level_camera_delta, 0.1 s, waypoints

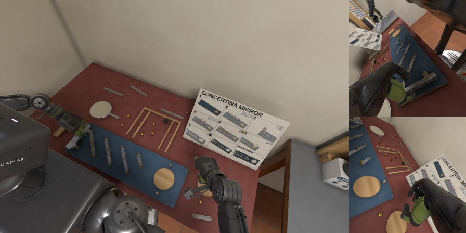R 136 679 171, 0 100 1, -20 -1 98, 10, tips 18 29 106, 18 65 108, 6 43 74, -10 40 66, -21 39 60. L -456 777 383, -3 100 1, -93 -3 36, 29, tips 15 -25 125, 24 -68 126, 6 -69 125, -10 -40 65, -21 -39 59. Base. Camera 838, 5 84 54, 100 -6 0

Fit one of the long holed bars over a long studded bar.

R500500500500500500501t500500500i500500500m500500500l500500500 L507481507499493500501t500500500i500500500m500499500r500500500l500500500 B500500500
